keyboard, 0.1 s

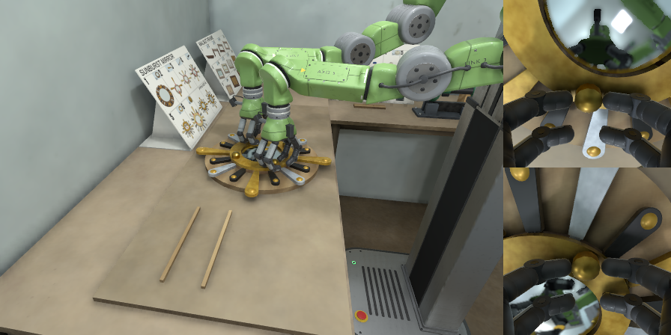R 13 448 899, 6 100 -4, 54 0 84, 25, tips 19 -21 131, 18 21 131, -18 20 130, -18 -20 130. L 76 446 738, 4 100 -5, 76 0 65, 25, tips 18 21 131, 18 -21 131, -18 -20 130, -18 20 130. Base. Camera 1304, 0 52 85, 100 0 0

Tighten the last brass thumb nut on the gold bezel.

R> x1 L> q1 x1
